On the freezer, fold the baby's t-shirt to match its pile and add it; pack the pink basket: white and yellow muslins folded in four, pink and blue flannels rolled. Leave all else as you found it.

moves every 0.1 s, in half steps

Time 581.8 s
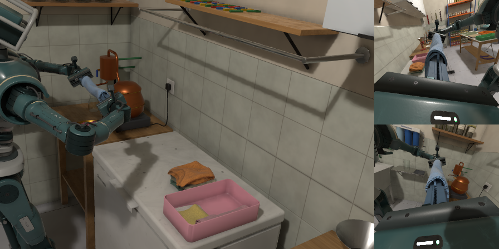C522 R419637645448500585577458547003e425632527 L393637687553500415423542452003e289635745

B499505500
hold
hold
hold
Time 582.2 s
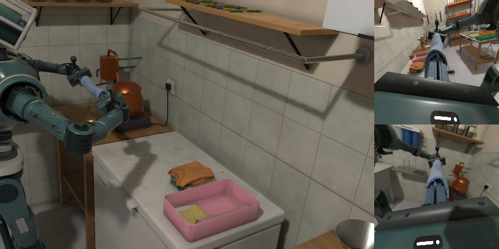C522 R418637646448500585577458547003e425632528 L392637688553500415423542452003e288635746

hold
hold
hold
hold
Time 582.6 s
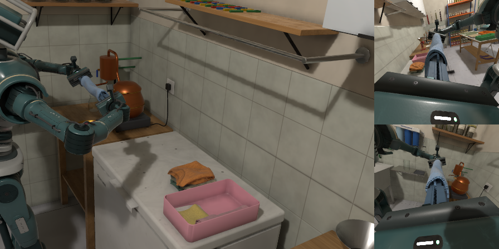C522 R418637646448500585577458547003e425632528 L392637688553500415423542452003e288635746

R500502500 L500502500500500500500
R500508500e500508500 L500508500e500508500
R500516500e500518500 L500516500e500518500
R500526500e500526500 L500526500e500526500
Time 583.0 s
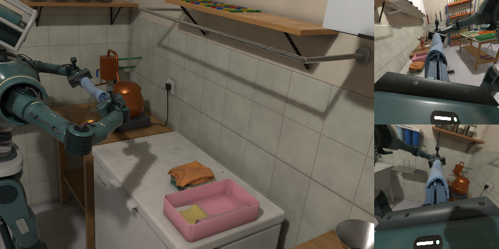C522 R418639646448500585577458547003e425634528 L392639688553500415423542452003e288637746

R500532500e500534500 L500532500e500534500
R500540500e500540500 L500540500e500540500
R500548500e500544500 L500548500e500544500
R500554500e500546500 L500554500e500546500
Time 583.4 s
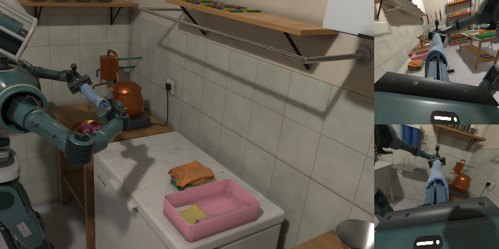C522 R418648646448500585577458547003e425643528 L392648688553500415423542452003e288646746

R500550500e500546500 L500548500e500546500
R500546500e500546500 L500546500e500546500
R500542500e500546500 L500544500e500546500
R500544500e500546500 L500546500e500546500
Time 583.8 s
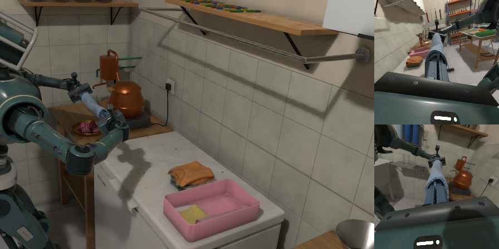C522 R418658646448500585577458547003e425653528 L392658688553500415423542452003e288656746

R500546500e500546500 L500544500e500546500
R500546500e500544500 L500544500e500544500
R500542500e500542500 L500540500e500542500
R500540500e500542500 L500542500e500542500
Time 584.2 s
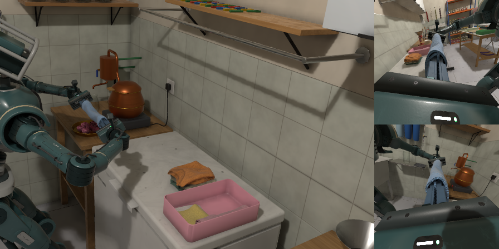C522 R418668646448500585577458547003e425663528 L392668688553500415423542452003e288666746

R500542500e500542500 L500544500e500542500
R500540500e500542500 L500542500e500542500
R500540500e500542500 L500540500e500542500
R500542500e500542500 L500540500e500542500
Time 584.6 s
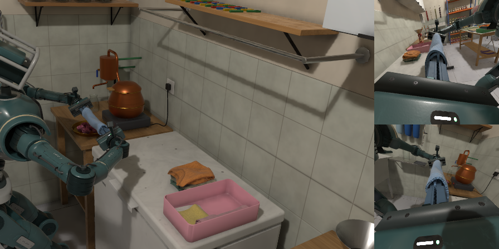C522 R418677646448500585577458547003e425672528 L392678688553500415423542452003e288675746

R500542500e500542500 L500542500e500542500
R500540500e500542500 L500542500e500542500
R500542500e500542500 L500542500e500542500
R500540500e500542500 L500540500e500542500
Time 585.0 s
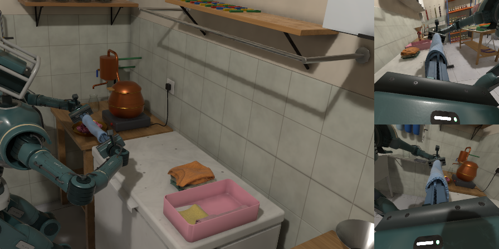C522 R418687646448500585577458547003e425681528 L392687688553500415423542452003e288684746

R500542500e500542500 L500540500e500542500
R498542499e500542500 L500542500e500542500
R500540500e500542500 L500542500e500542500
R500538500e500540500 L500538500e500542500
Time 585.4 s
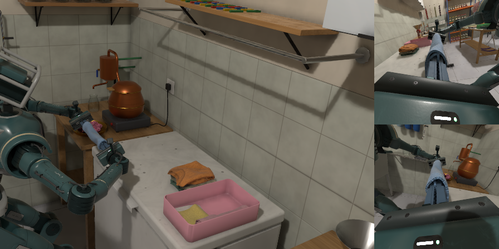C522 R418696646448500585577458547003e425691528 L392696688553500415423542452003e288693746

R500534500e500538500 L500534500e500538500
R500526500e500534500 L500526500e500534500
R500518500e500524500 L500518500e500522500
R500508500 Le502506501
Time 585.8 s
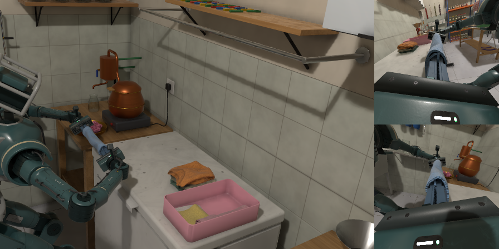C522 R418702646448500585577458547003e425698528 L392702688553500415423541452003e288701746

hold
hold
hold
hold
hold
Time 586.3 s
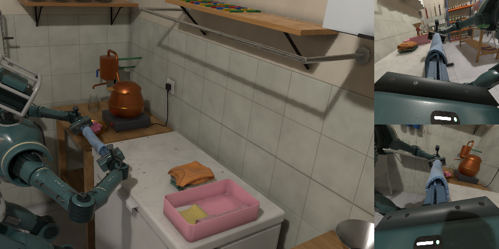C522 R418702646448500585577458547003e425698528 L392702688553500415423542452003e288700746

R493510496498500499500 L493508496503500500500
R485518490495498496500 L486516491504500501500
R483520489494498495500 L483520489506500502500
R486520491494500495500 L486522491507500504500
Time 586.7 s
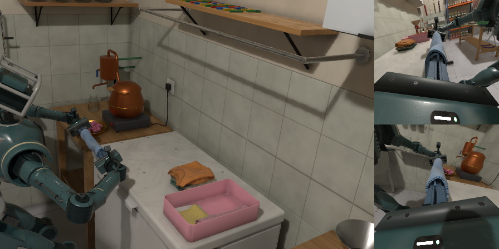C522 R416705645447503585576458549003e424698527 L390705687553503415422542453003e286700745

R489520494492500494500 L489522494509500505500
R494520495491500495500 L493522496509500505500
R497524497489500494500 L496522499512500505500
R498526499489500491500 L498524499512502505500
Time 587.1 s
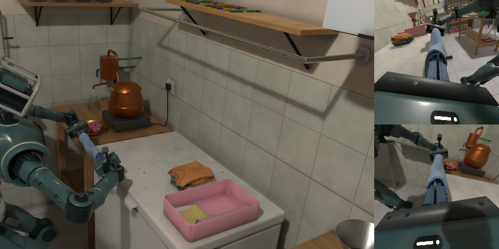C522 R414710644448512584575458552003e423697526 L388710686553512416421542456003e285699745

R500526500488500490500 L500526500512502507500
R500528500486500491500 L500528500515500510500
R500526500486500491500 L500526500516500508500
R502522501486500491500 L502522501513500506500
